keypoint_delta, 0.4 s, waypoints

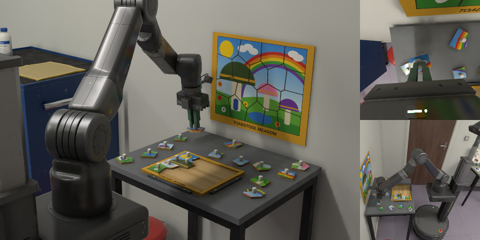R 59 588 1682, 9 99 11, 77 0 -64, 10. Base. Camera 1454, 0 32 95, 100 -1 0

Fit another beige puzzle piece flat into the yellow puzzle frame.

R509500338514500492493501499 B500500500
